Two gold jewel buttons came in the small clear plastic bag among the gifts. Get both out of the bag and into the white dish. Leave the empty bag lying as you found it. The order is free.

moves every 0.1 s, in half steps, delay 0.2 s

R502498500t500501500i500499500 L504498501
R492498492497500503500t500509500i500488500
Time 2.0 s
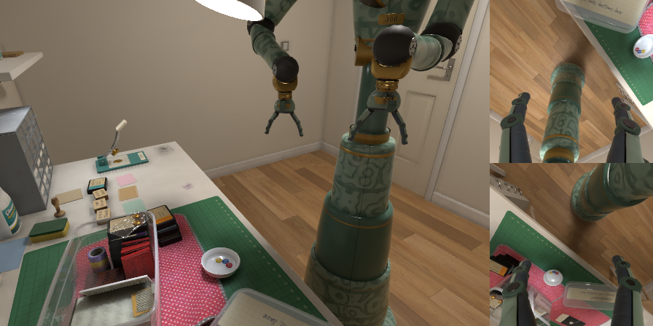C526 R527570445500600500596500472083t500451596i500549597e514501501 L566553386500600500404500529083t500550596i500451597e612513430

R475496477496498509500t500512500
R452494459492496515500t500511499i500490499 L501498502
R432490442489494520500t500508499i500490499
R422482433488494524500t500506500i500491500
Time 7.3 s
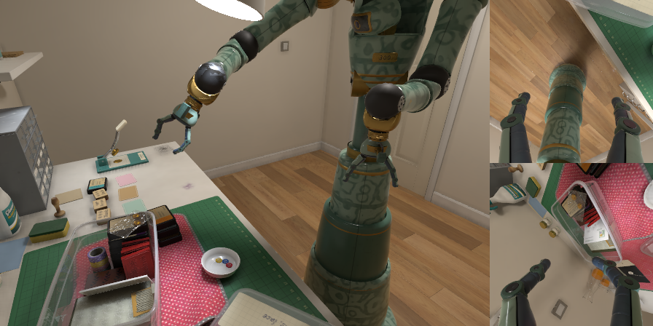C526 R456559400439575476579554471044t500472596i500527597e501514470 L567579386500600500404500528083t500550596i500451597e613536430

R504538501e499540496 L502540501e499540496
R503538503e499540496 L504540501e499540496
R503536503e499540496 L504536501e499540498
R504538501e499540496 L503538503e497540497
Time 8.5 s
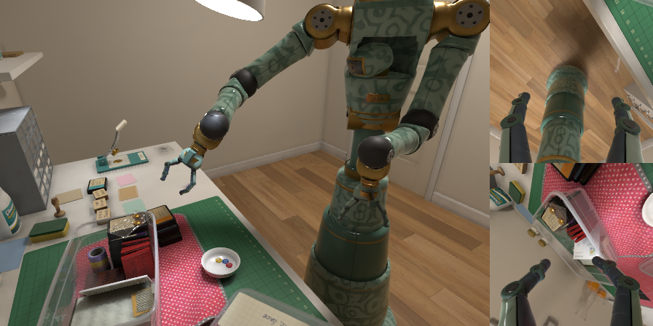C526 R456585400439576476579554471044t500472596i500527597e500539470 L566605387500600500404500529083t500550596i500451597e613563430

R502536501e497540497 L504536501e499542498
R504530501e496536499 L501532502e497542497
R503520503e496528499 L501522502e497534497
R503510503e499516498 L502510501e499518498
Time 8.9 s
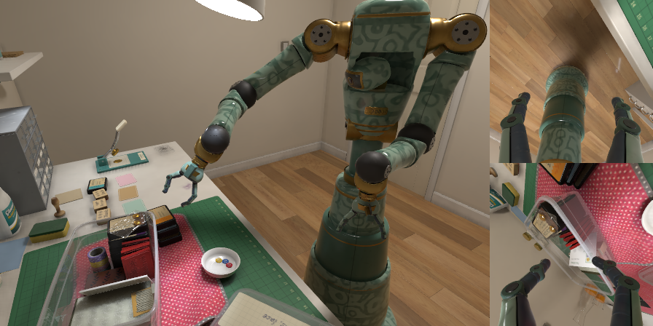C526 R456594400439576476579554471044t500472596i500527597e499548470 L567613386500600500404500529083t500550596i500451597e613572430

hold
hold
hold
R502498501 L503504503
Re499506498 L503510503e499508498
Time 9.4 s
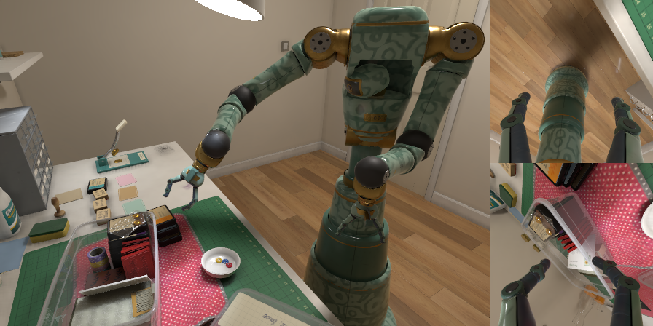C526 R456596400439575476579554471044t500472596i500527597e498551471 L566616386500600500404500529083t500550596i500451597e613576430

Re496510501 L502516501e499516498
R503496503e493514502 L502520501e497524497
Re491518502 L501526502e499528498
Re491520502 L503532503e499534498
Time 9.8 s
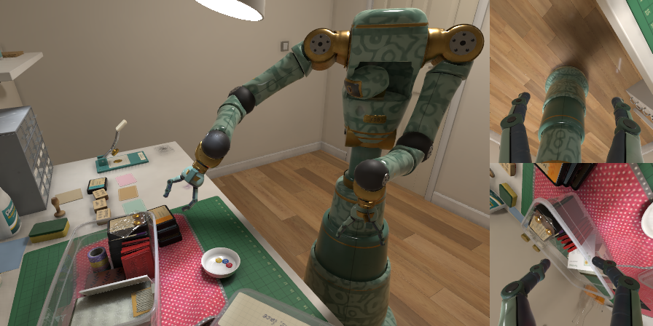C526 R456596400439575476579554471044t500472596i500527597e498552471 L567618386500600500404500529083t500550596i500451597e613578430

Re491522502 L504536501e499538498
Re492524500 L502538501e497540497
Re492524500 L502540501e497540497
Re492524500 L502540501e499540498
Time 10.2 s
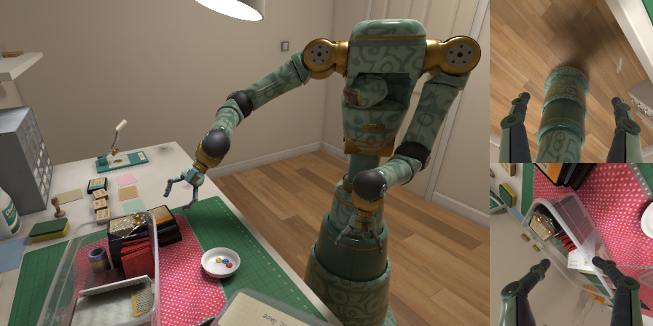C526 R456596400439575476579554471044t500472596i500527597e496556472 L567625387500600500404500529083t500550596i500451597e613586430

Re492524500 L501538502e499540498
Re492526498 L501536502e499540498
R502498501e494524498 L504532501e499536498
Re495520497 L504526501e499530498
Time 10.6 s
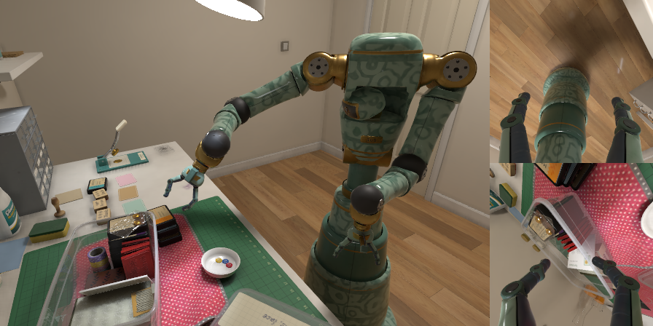C526 R456596400439576476579554471044t500472596i500527597e494561473 L566634387500600500404500529083t500550596i500451597e613595430

Re497516497 L502520501e499522498
R503500503 L502514501e497516497
L502508501e499508498
L501502502
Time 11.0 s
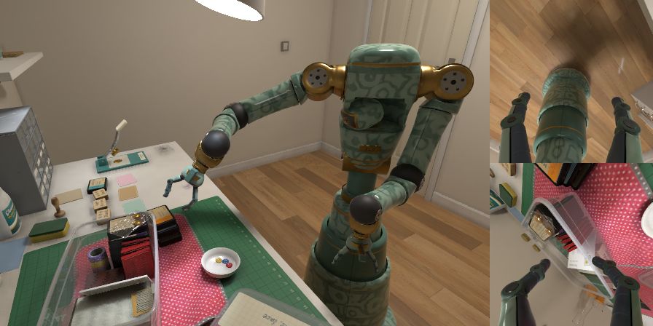C526 R456596400439575476579554471044t500472596i500527597e492565473 L567640386500600500404500529083t500550596i500451597e613602430

hold
hold
hold
R482506497498502506500
R461512492497506512500
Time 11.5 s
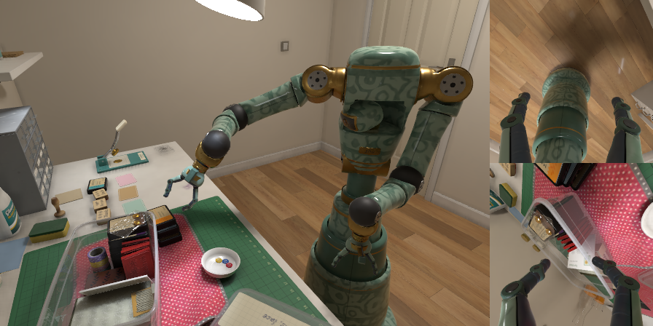C526 R456596400439575476579554471044t500472596i500527597e492566473 L566641387500600500404500529083t500550596i500451597e613603430

R454514488496506514500
R454514488496506515500
R454514488496506515500
R457512489496506514500
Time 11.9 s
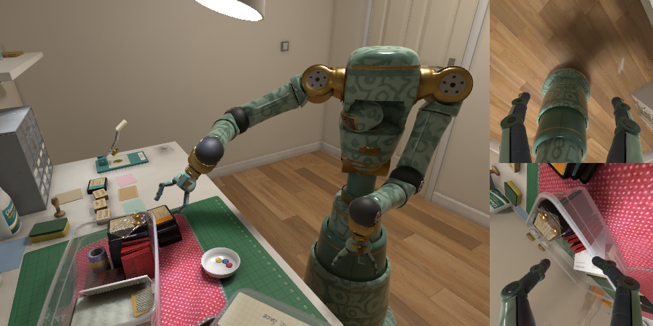C526 R449598398434571477574559468044t500472596i500527597e493568470 L566641387500600500404500529083t500550596i500451597e613603430

R475506493498504508500
R492500500
hold
hold
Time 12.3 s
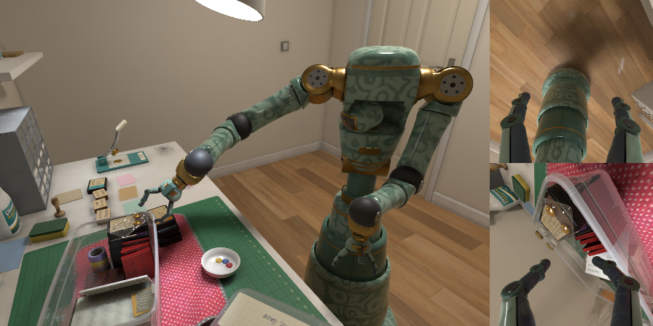C526 R440601396427564478567564463044t500472596i500527597e495571464 L566641386500600500404500529083t500550596i500451597e613603430

hold
hold
hold
R505496503
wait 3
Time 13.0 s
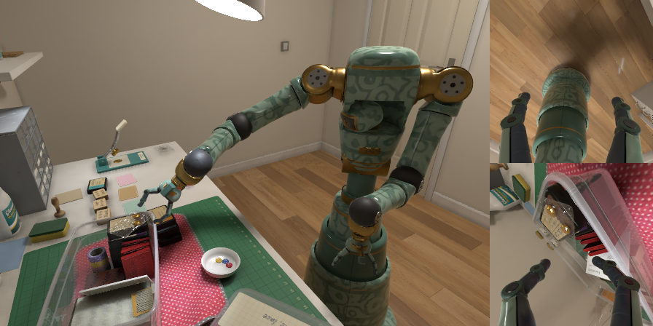C526 R440601396427564478567564463044t500472596i500527597e495570464 L566641387500600500404500529083t500550596i500451597e613603430

R492506498t500510500i500489500
R481512493t500504500i500494500
R478516490499498502500t500508499i500487498
R478516490t500505500i500495500
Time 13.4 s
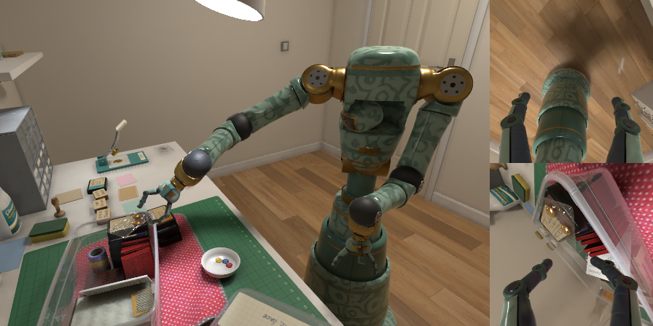C526 R439602396427564478567564463035t500477597i500523597e495571464 L566641387500600500404500529083t500550596i500451597e613603430

R477516492500498500500t500505499i500495499
R479516494500498500500t500502500i500500501
R484518498t500504499i500494499
R491518502t500499501i500501501
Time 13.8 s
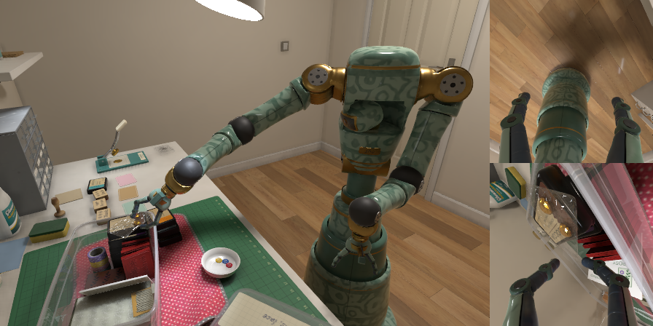C526 R433606393427564477568564464022t500483596i500515596e497572458 L566641387500600500404500529083t500550596i500451597e613603430

R493514504t500500501
R492508508
R489502510
R489498510t500506500i500495500
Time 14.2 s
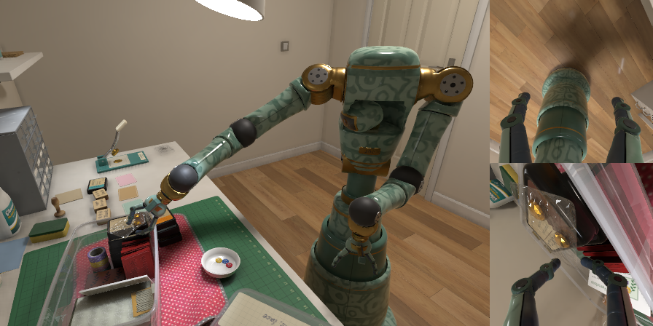C526 R430610393427564477568565465022t500483597i500515597e498572455 L566641387500600500404500529083t500550596i500451597e613603430

R494494507
Rt500506500i500494500
R504492501t500506500i500494500
R506492500t500506500i500494500
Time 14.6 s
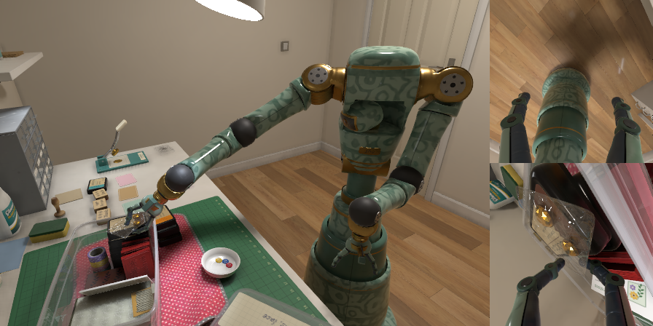C526 R428610395427564477568565465013t500489597i500512597e498572454 L566641387500600500404500529083t500550596i500451597e613603430

R506494502t500506500i500494500
Rt500506500i500494500
Rt500506499i500494499
Rt500507499i500493499
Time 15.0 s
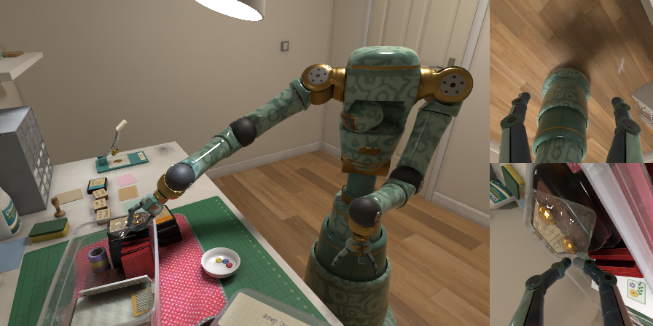C526 R428609394427564477567565465000t500495597i500506597e498572454 L566641387500600500404500529083t500550596i500451597e613603430

Ri500491499
Rt500506497i500492497
Rt500512494i500484492
Rt500515492i500480489
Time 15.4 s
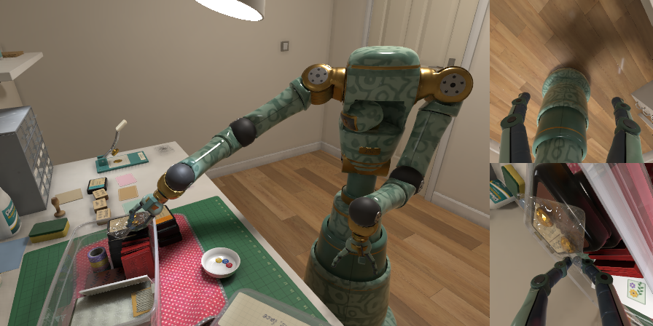C526 R428609394427564477567565464000t500496599i500506600e498572454 L566641387500600500404500529083t500550596i500451597e613603430

hold
R503494503
R501484502
R499474504
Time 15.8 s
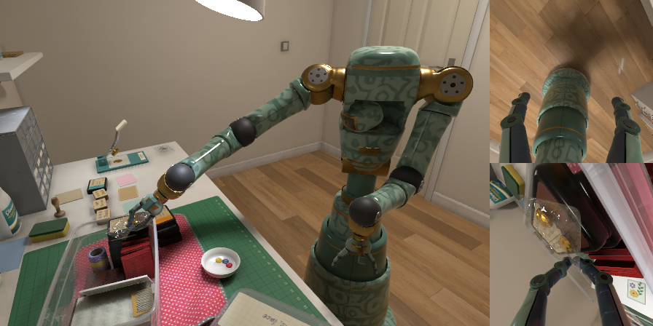C526 R428609394427564477567565464000t500496598i500506599e498572454 L566641387500600500404500529083t500550596i500451597e613603430

R498468506499500498500
R497464505
R494458507497500497500
R500452506497500495500
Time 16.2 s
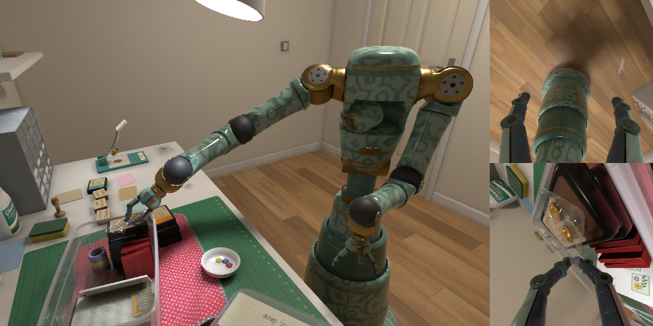C526 R427604395427565477568564464000t500496598i500506599e497570456 L566641387500600500404500529083t500550596i500451597e613603430

R509448506498500493500
R517446505498500493500
R522444504497500495500
R520452503497500495500
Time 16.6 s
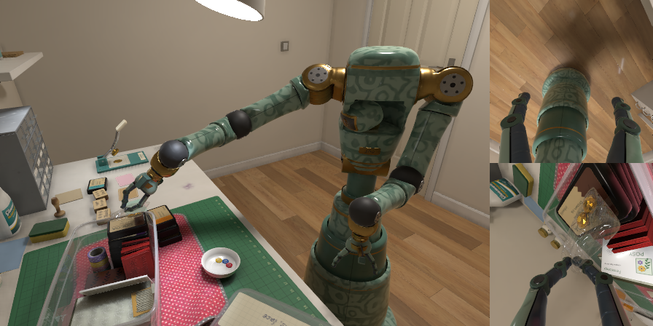C526 R427595396430567476571560463000t500496598i500506599e494567458 L566641387500600500404500529083t500550596i500451597e613603430

R514472504
hold
hold
hold
